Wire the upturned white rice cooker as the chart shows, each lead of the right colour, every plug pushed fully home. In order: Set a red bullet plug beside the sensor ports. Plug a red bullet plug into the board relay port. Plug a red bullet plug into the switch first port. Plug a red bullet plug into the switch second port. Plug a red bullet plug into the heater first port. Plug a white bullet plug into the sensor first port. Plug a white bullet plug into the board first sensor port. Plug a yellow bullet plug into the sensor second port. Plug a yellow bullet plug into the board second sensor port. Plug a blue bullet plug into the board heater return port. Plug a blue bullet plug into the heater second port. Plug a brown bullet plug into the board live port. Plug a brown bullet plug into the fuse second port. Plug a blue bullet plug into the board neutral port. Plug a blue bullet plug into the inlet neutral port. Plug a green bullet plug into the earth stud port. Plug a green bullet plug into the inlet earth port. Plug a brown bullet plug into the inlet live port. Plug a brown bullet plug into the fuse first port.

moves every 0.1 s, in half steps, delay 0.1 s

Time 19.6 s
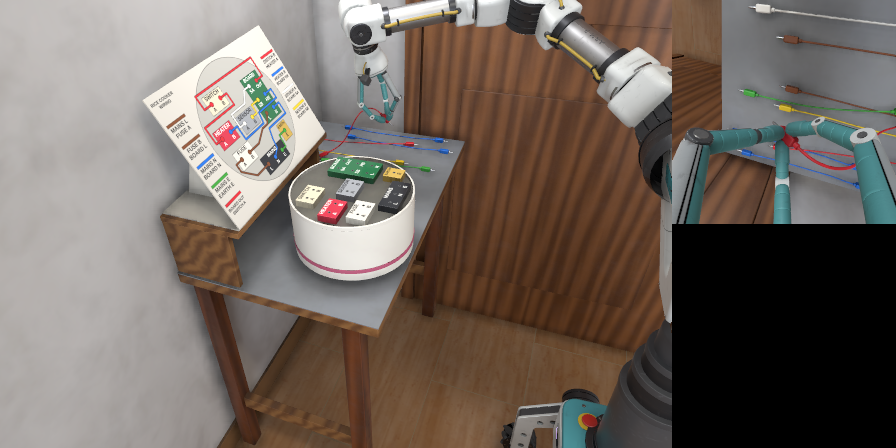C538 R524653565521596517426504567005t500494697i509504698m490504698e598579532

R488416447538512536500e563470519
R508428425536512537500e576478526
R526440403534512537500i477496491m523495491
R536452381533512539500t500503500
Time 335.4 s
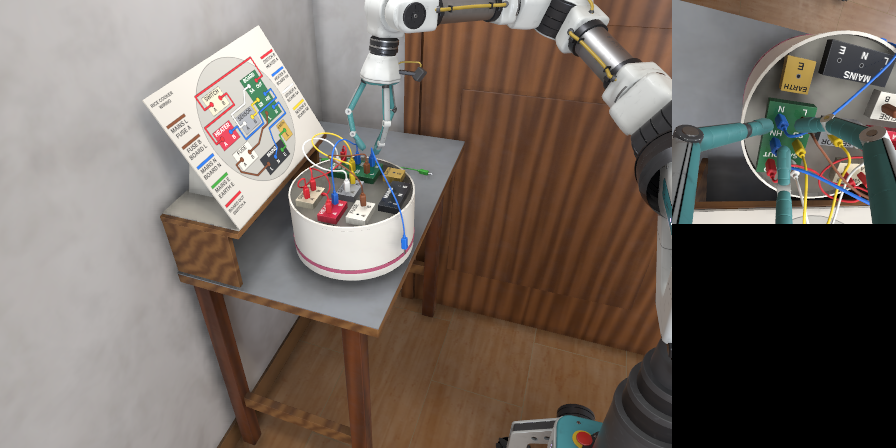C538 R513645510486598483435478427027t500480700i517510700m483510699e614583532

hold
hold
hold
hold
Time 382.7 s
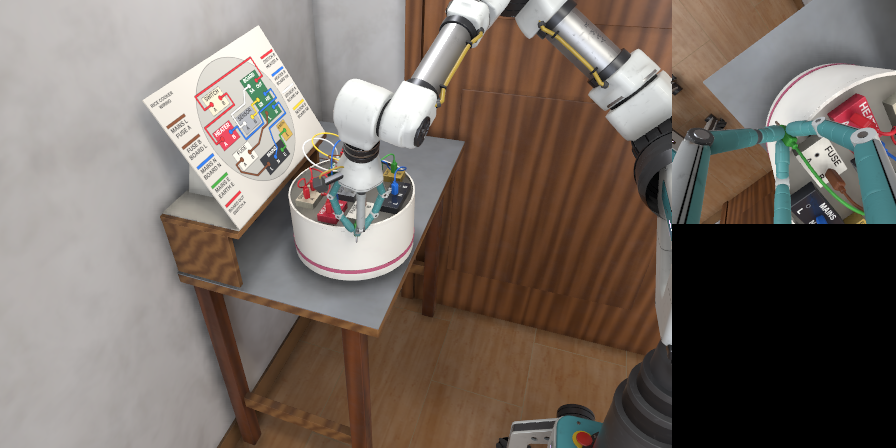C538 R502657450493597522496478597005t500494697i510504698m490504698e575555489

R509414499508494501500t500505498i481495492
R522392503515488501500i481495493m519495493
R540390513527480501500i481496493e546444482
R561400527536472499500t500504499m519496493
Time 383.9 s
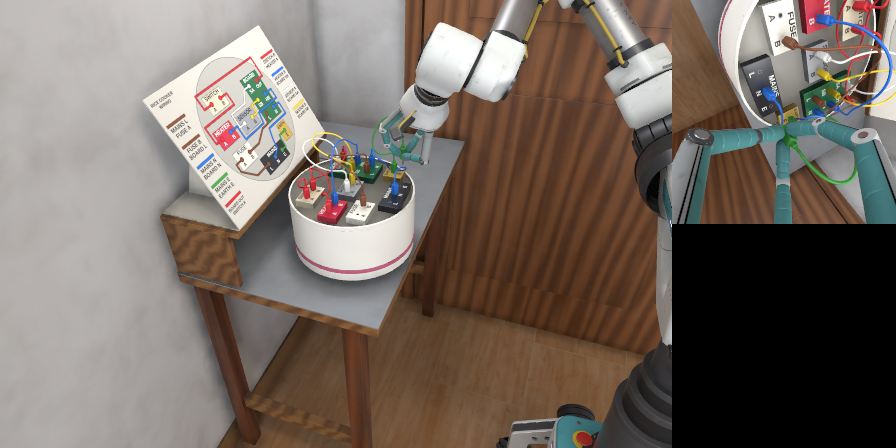C538 R529631478484584552471446579006t500494697i510504698m490504698e599548504

R525560540
R509554518t500502499
R489538501
R477522494m519497493
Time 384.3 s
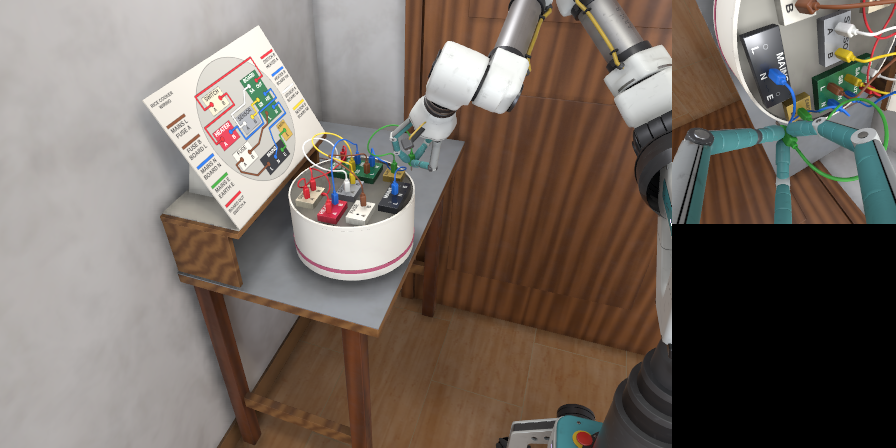C538 R533641485485584552470446579006t500494697i510504698m490504698e603554512

R467512493i481497493
R468510494t500502500
R476508496t500507498i484492494m516492494
hold
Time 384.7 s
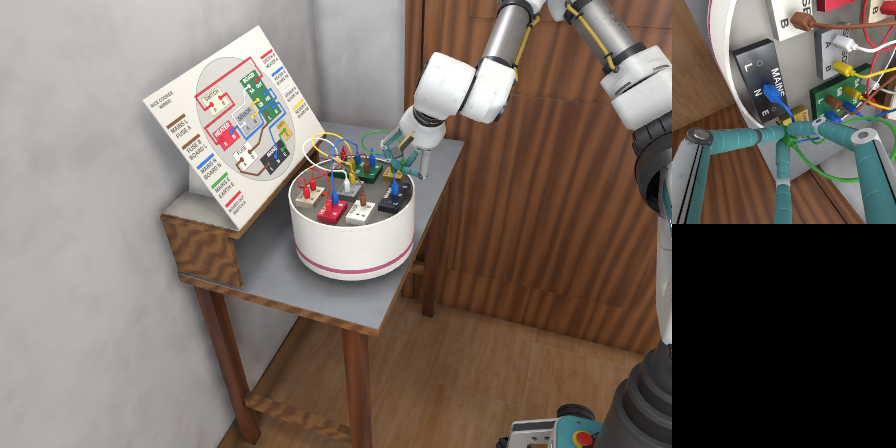C538 R528644484485584552471446579006t500494697i510504698m490504698e598556511

R497500497t500508497i483492493
Rm517492493
hold
hold
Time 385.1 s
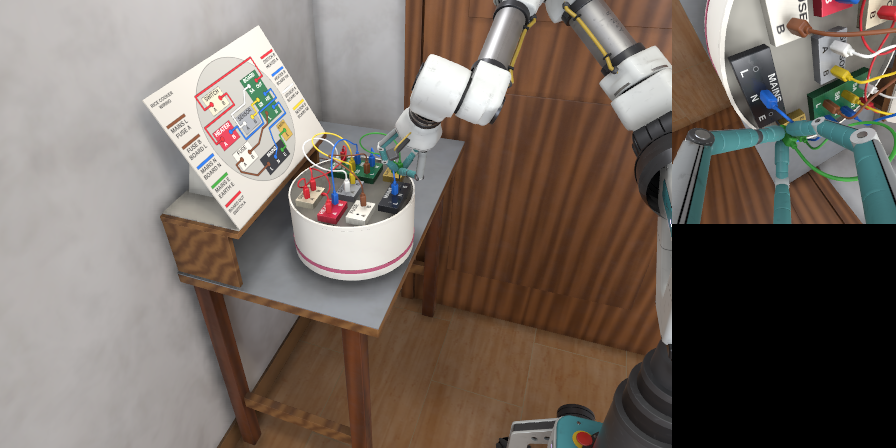C538 R527645484485584552471446579005t500494697i510504698m490503699e597556511

R503500499
R503504499
R504510499
R503514499
R503516497501500498500
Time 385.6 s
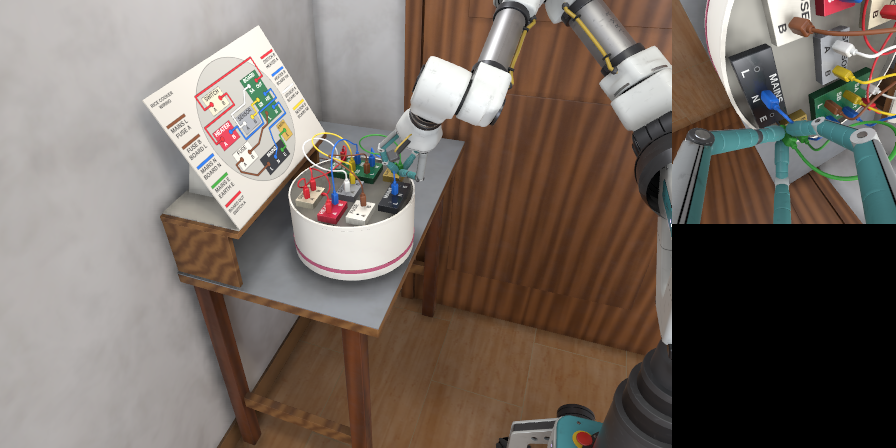C538 R527646484485584552471446579005t500494697i510504698m490503699e597557511

R501516496
R501514496
R501514498
R503512499e499506504
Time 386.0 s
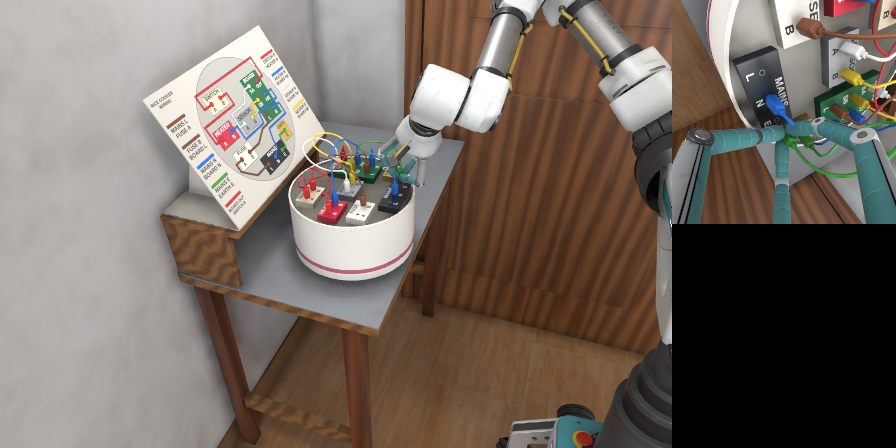C538 R527649484486584552470446579005t500494697i510504698m490503699e596558511

R503510499e501504504
R503508499e499504502
R503508499
hold
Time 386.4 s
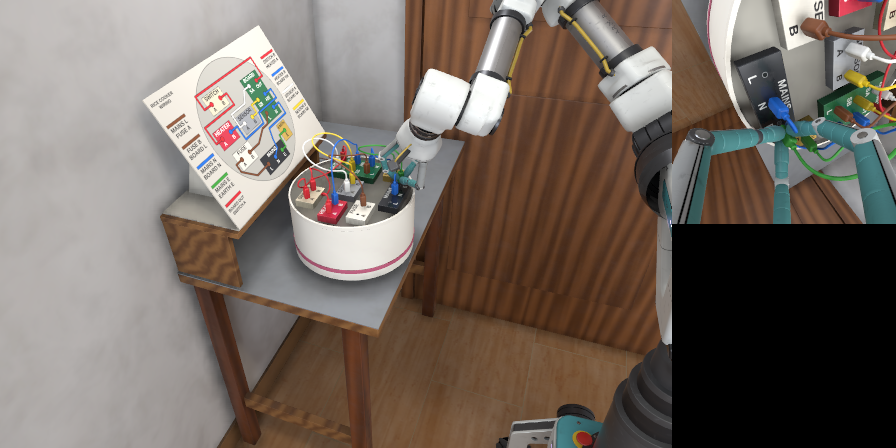C538 R527650485485584552470446578005t500495697i509504698m490503699e595558511

R501506498
hold
hold
hold
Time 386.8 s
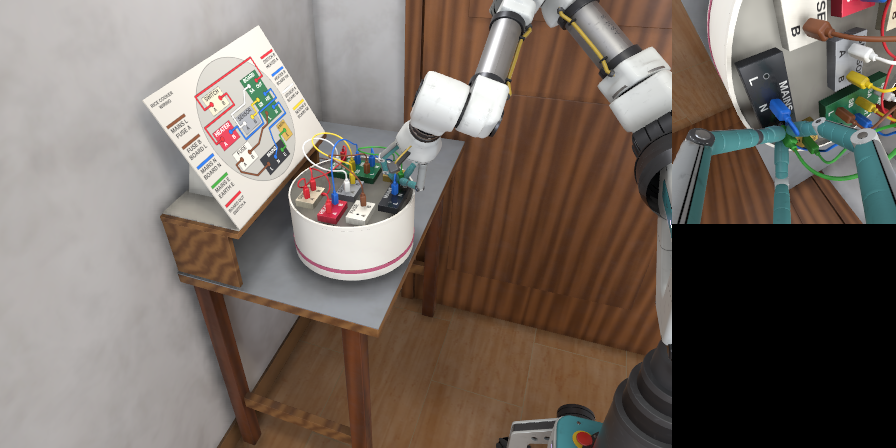C538 R527651485485584553470446578005t500495697i509504698m490503699e595558511

hold
R501494498
R498488499
R499480497
R501474496
R510476495
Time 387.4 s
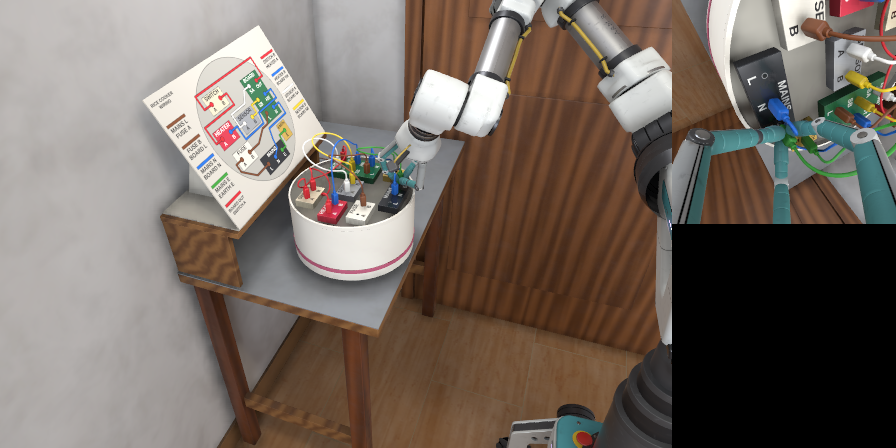C538 R527651485486584552470446579005t500495697i509504698m490502699e595558511

R518486496
R526494498
R528498497
R524498498
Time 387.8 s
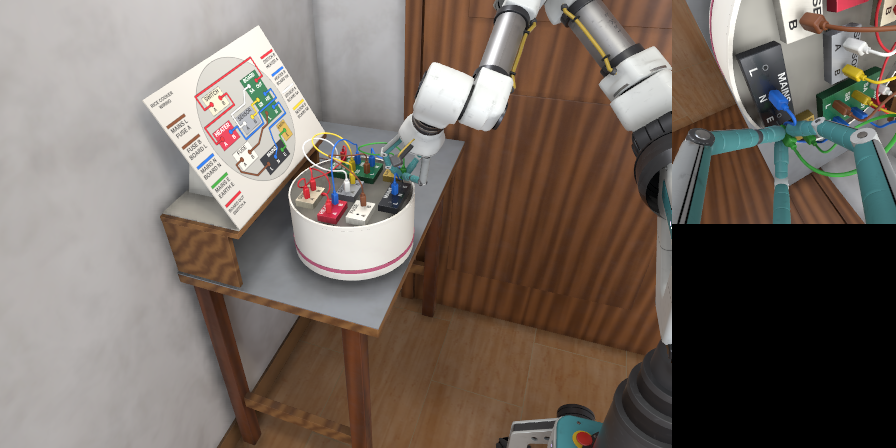C538 R529648484485584552470446579005t500495697i509504698m490503699e597557512

hold
hold
hold
hold
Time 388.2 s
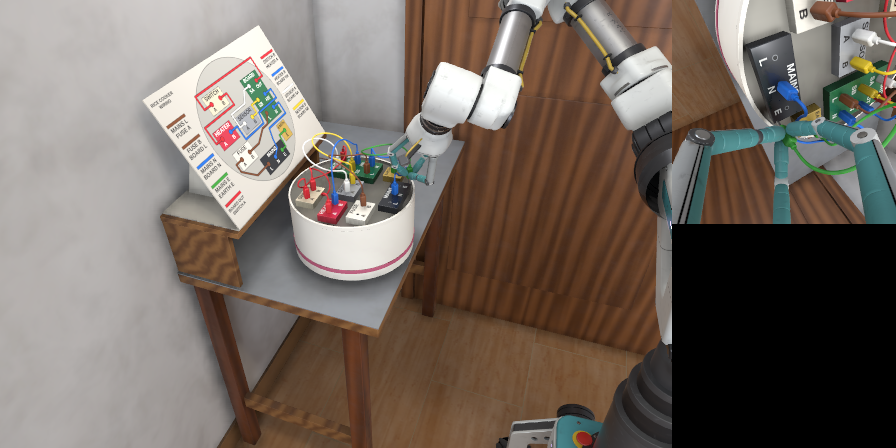C538 R532648485485584552470446579005t500495697i509504698m490503699e599557513

R504488499498496499500
R509478503495486496500
R511468510489460490500
R511464516485434482500e586556576
R508468520482406479500e607584591
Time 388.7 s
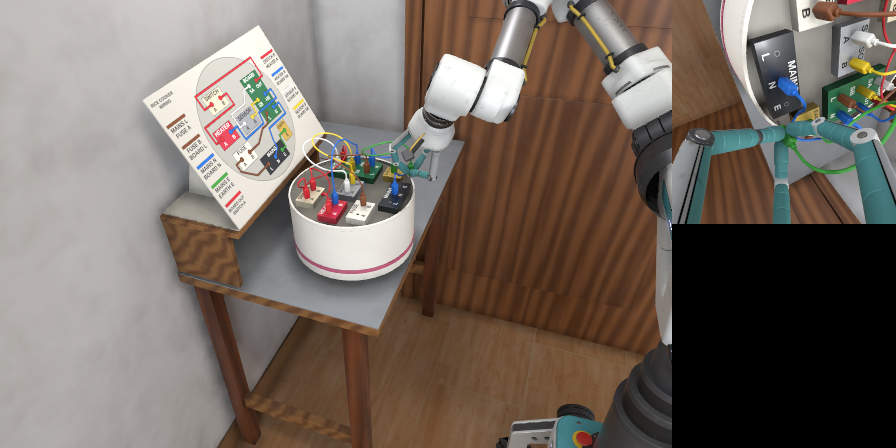C538 R532646485484585550466447578005t500495697i509504698m490503698e603558515

R506474521483388482500e617600590
R506484519485378489500e625606580
R509490518489372496500e628608566
R510498514492370506500e626612553
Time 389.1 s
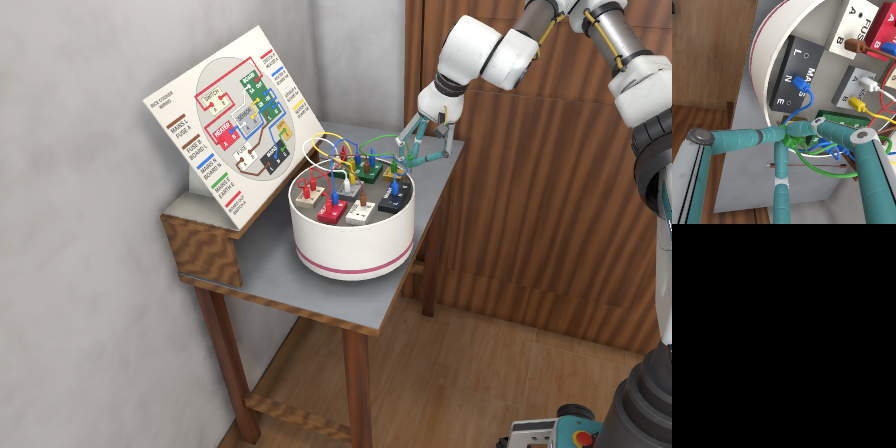C538 R533642487471592526421462547005t500495697i509504698m490503698e622572529

R511506510496372513500
R510516508497378520500
R509524505500388525500
R503528503502414524500
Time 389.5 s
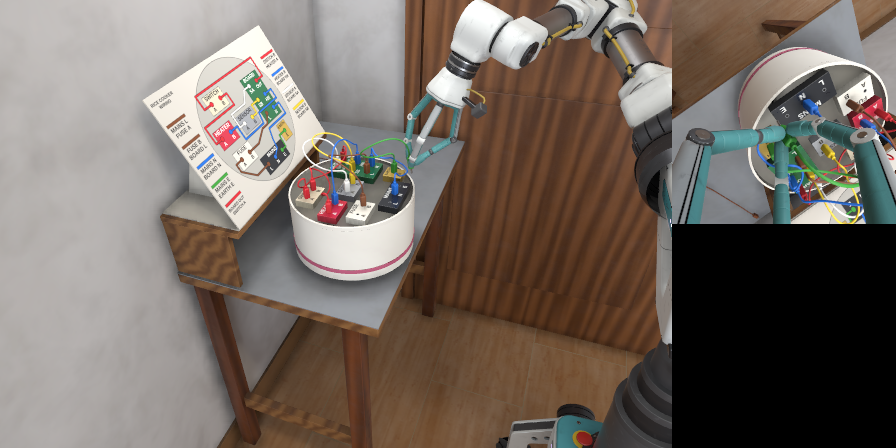C538 R534643488458591495411458484005t500495697i509504698m490503698e641590537

R497526501502442520500
R488518498502468511500
R478512497
R471504499
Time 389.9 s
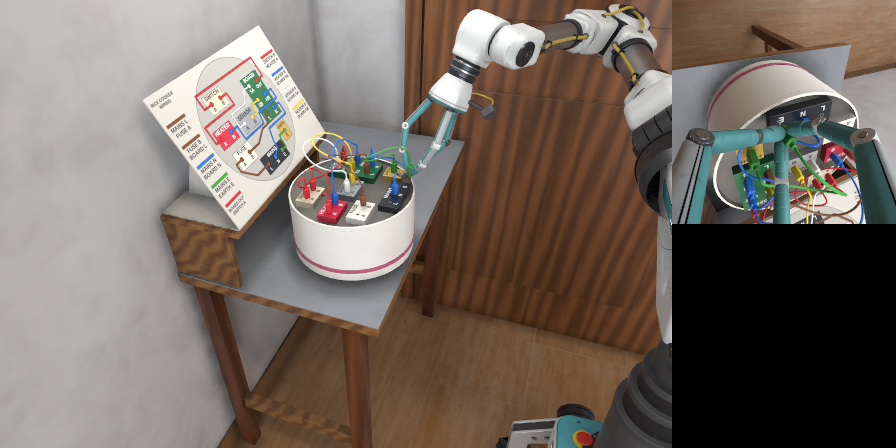C538 R533647488454586477429449451005t500495697i509504698m490502698e649600538

R471500499
R479498499
hold
hold
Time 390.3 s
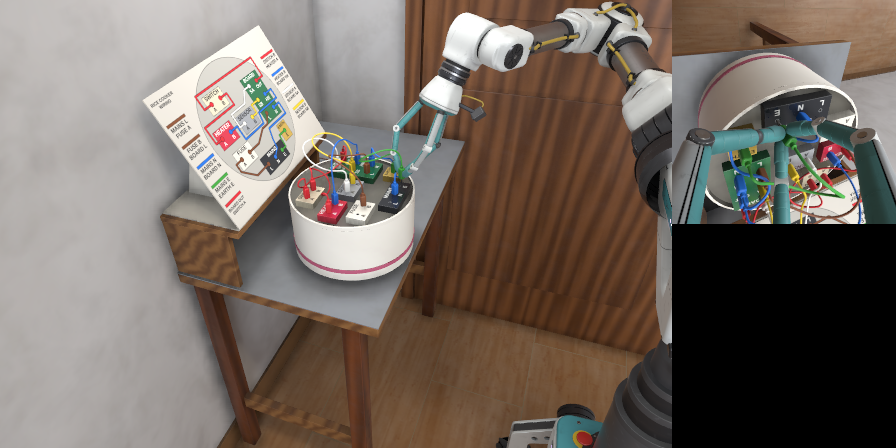C538 R528648488454586476431449449005t500495697i509504698m490502698e645598538

hold
hold
R489498501499506496500e488486498
R477498501500510494500
R465498503500508494500
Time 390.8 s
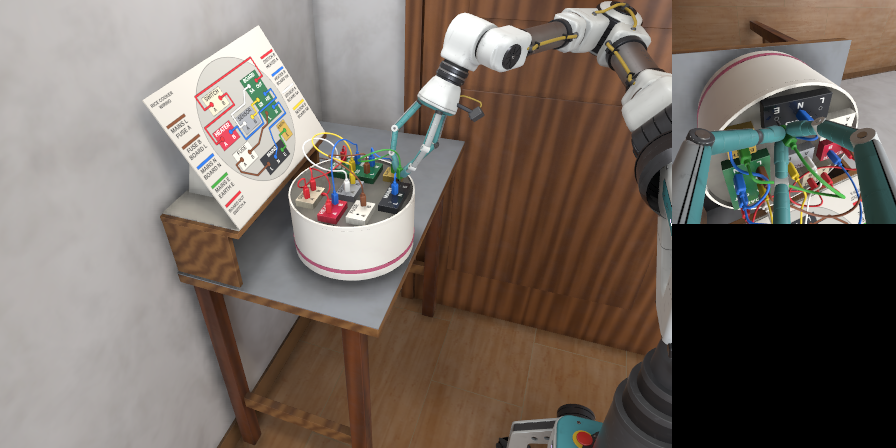C538 R527648488454586477430449450005t500495697i509504698m490502698e645597538

R461500504
R465500505
R469500504
R482498502
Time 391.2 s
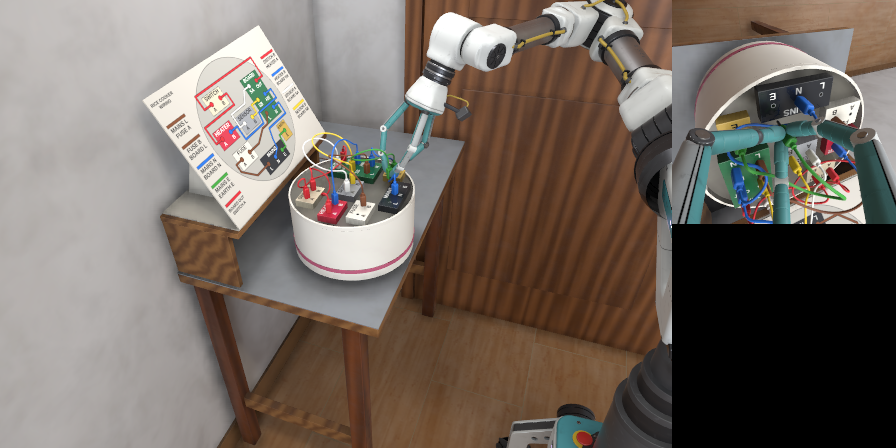C538 R521649490456587478427451452005t500495697i509504698m490502698e638593538

R498496499
R522494492
R542492489
R549490485
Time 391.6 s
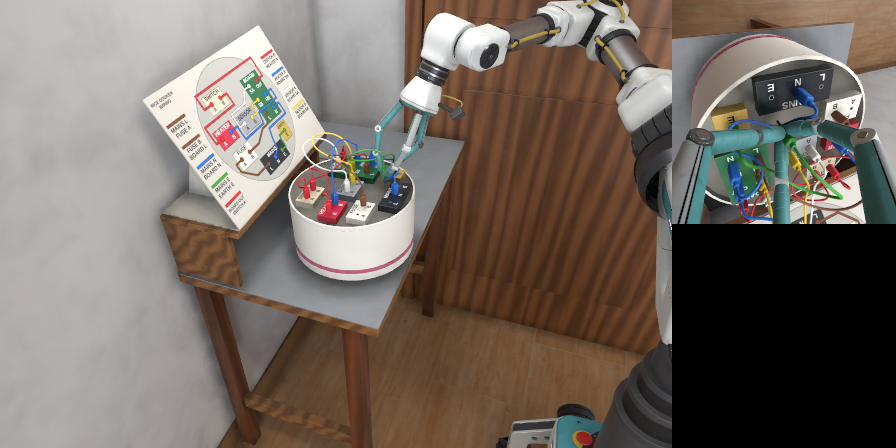C538 R520649490456587478427451452005t500495697i509504698m490502698e637593537

R547490486
R531494489
hold
hold
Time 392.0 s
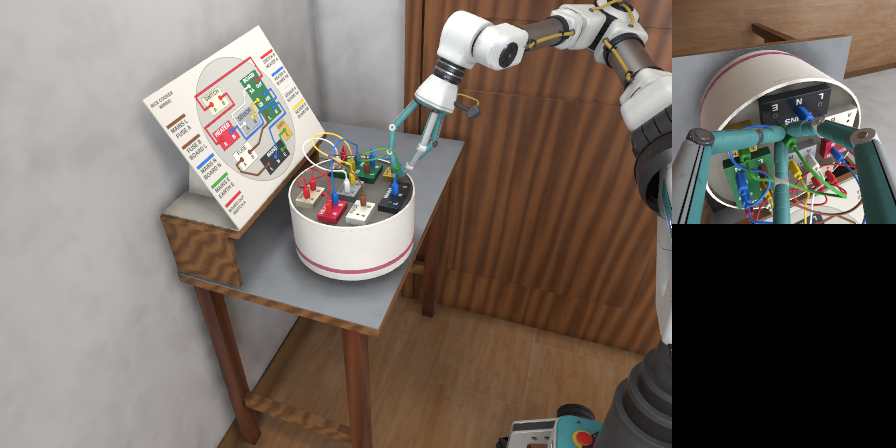C538 R527647488455587478427451453005t500495697i509504698m490502698e643596538

hold
R516496495499500497500
R530494491
R543494491
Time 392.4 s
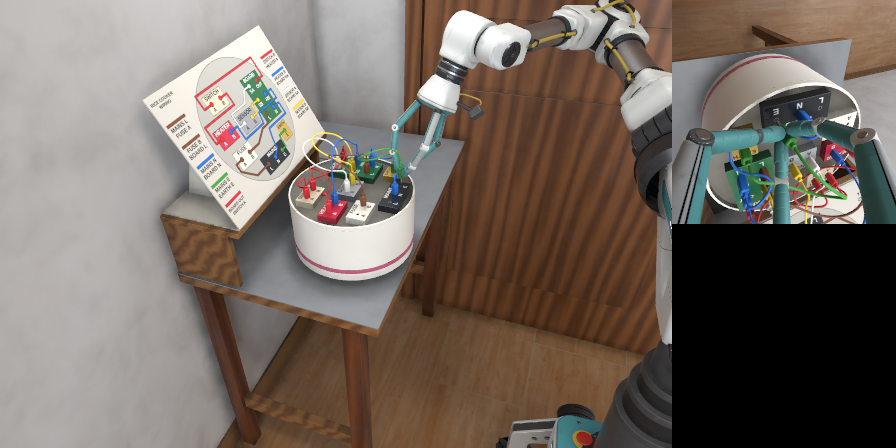C538 R529647488456587478427451453005t500495697i509504698m490502698e644596538

R544496494
R534502494
R520504496501500498500
R510504495
